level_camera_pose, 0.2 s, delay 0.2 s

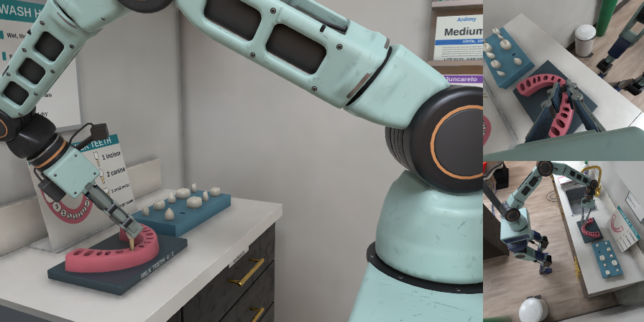R -209 276 742, 52 77 36, 58 -1 -81, 14. Base. Camera 1232, 0 21 98, 100 1 0
R448569435552577536558499419014 B500500500

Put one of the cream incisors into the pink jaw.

R448571435552577536558499419009
